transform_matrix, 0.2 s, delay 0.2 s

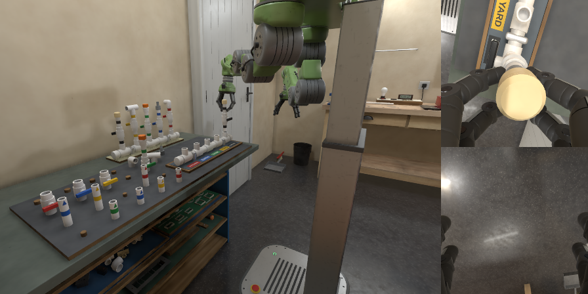R 262 -543 163, 0 -1 -100, 99 -16 0, 126, tips 18 -74 147, 18 74 147, -18 74 147, -18 -74 147. L 517 -224 220, 0 17 -99, 97 24 4, 15, tips 19 16 147, 18 -15 145, -18 -7 143, -18 6 143. Base. Camera -163 874 417, 52 -79 -31, -84 -54 -2
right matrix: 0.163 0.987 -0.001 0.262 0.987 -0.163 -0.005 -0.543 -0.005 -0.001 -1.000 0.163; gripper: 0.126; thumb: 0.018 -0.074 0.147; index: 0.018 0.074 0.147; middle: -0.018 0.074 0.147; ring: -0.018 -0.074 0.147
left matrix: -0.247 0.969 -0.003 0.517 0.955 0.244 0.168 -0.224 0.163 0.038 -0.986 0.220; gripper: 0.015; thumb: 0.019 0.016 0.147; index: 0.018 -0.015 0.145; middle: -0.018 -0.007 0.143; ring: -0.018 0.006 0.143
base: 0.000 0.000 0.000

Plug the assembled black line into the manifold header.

right matrix: 0.163 0.987 -0.001 0.261 0.987 -0.163 -0.005 -0.543 -0.005 0.000 -1.000 0.164
left matrix: -0.246 0.969 0.001 0.516 0.956 0.243 0.166 -0.224 0.161 0.042 -0.986 0.207; gripper: 0.001; thumb: 0.019 0.006 0.144; index: 0.018 -0.002 0.140; middle: -0.018 -0.003 0.141; ring: -0.018 0.003 0.142
